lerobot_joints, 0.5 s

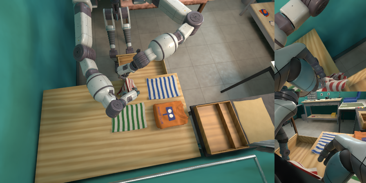R joints 100 9 -58 41 105 -106 -48, 789 11 927, -59 -5 -81, -9 100 0, 52, tips 21 22 153, 30 94 155, 6 94 155. L joints 115 40 -91 105 104 -55 -32, 664 -6 941, 0 0 -100, 0 100 0, 0, tips 21 -46 154, 30 -64 154, 6 -61 155. Torso joints 416. Base. Camera 1107 -4 1814, -32 8 -94, 16 99 3
{"right_j1.pos": 100.4, "right_j2.pos": 9.0, "right_j3.pos": -57.6, "right_j4.pos": 41.3, "right_j5.pos": 105.3, "right_j6.pos": -105.9, "right_j7.pos": -47.9, "right_grip.pos": 44, "right_thumb_x.pos": 21.1, "right_thumb_y.pos": 21.8, "right_thumb_z.pos": 153.3, "right_index_x.pos": 30.0, "right_index_y.pos": 94.2, "right_index_z.pos": 154.6, "right_middle_x.pos": 6.0, "right_middle_y.pos": 94.4, "right_middle_z.pos": 154.6, "left_j1.pos": 114.7, "left_j2.pos": 40.1, "left_j3.pos": -90.9, "left_j4.pos": 104.6, "left_j5.pos": 104.4, "left_j6.pos": -54.5, "left_j7.pos": -31.8, "left_grip.pos": 0, "left_thumb_x.pos": 20.9, "left_thumb_y.pos": -46.0, "left_thumb_z.pos": 153.6, "left_index_x.pos": 30.4, "left_index_y.pos": -64.1, "left_index_z.pos": 154.4, "left_middle_x.pos": 6.0, "left_middle_y.pos": -61.1, "left_middle_z.pos": 154.6, "t1.pos": 415.9, "forward.pos": 0.0, "left.pos": 0.0, "turn_left.pos": 0.0}

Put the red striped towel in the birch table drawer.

{"right_j1.pos": 98.3, "right_j2.pos": 12.4, "right_j3.pos": -61.7, "right_j4.pos": 47.6, "right_j5.pos": 108.7, "right_j6.pos": -102.2, "right_j7.pos": -46.6, "right_grip.pos": 44, "right_thumb_x.pos": 21.4, "right_thumb_y.pos": 22.2, "right_thumb_z.pos": 153.4, "right_index_x.pos": 30.1, "right_index_y.pos": 94.1, "right_index_z.pos": 154.3, "right_middle_x.pos": 6.0, "right_middle_y.pos": 94.5, "right_middle_z.pos": 154.3, "left_j1.pos": 114.7, "left_j2.pos": 40.1, "left_j3.pos": -90.9, "left_j4.pos": 104.7, "left_j5.pos": 104.4, "left_j6.pos": -54.5, "left_j7.pos": -31.8, "left_grip.pos": 0, "left_thumb_x.pos": 22.5, "left_thumb_y.pos": -62.9, "left_thumb_z.pos": 148.0, "left_index_x.pos": 29.3, "left_index_y.pos": -55.6, "left_index_z.pos": 150.8, "left_middle_x.pos": 6.4, "left_middle_y.pos": -56.1, "left_middle_z.pos": 152.1, "t1.pos": 415.9, "forward.pos": 0.1, "left.pos": -0.1, "turn_left.pos": 0.0}
